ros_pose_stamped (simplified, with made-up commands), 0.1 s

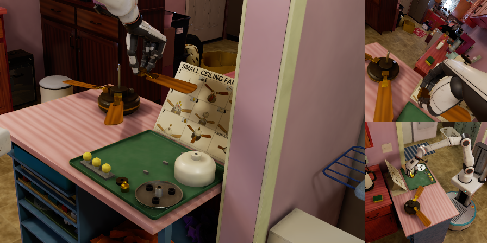R 573 -349 263, 2 5 -100, 97 -23 1, 25, tips 21 43 176, 34 88 178, 9 89 177, -14 61 79, -31 60 72. Base. Camera -764 -1047 765, 84 33 -42, 39 -92 6
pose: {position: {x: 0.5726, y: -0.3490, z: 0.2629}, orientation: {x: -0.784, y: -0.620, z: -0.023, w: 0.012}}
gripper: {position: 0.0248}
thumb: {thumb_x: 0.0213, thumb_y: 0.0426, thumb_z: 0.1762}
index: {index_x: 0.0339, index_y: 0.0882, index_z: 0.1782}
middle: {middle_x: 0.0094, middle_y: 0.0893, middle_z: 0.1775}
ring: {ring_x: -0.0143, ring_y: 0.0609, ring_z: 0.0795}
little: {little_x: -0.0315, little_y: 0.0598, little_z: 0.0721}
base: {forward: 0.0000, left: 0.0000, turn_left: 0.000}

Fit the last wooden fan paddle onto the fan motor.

pose: {position: {x: 0.6013, y: -0.3283, z: 0.2971}, orientation: {x: -0.733, y: -0.680, z: -0.022, w: 0.015}}
gripper: {position: 0.0097}
thumb: {thumb_x: 0.0253, thumb_y: 0.0759, thumb_z: 0.1642}
index: {index_x: 0.0308, index_y: 0.0708, index_z: 0.1723}
middle: {middle_x: 0.0078, middle_y: 0.0728, middle_z: 0.1704}
ring: {ring_x: -0.0144, ring_y: 0.0611, ring_z: 0.0794}
little: {little_x: -0.0307, little_y: 0.0593, little_z: 0.0724}
base: {forward: -0.0001, left: 0.0000, turn_left: 0.000}
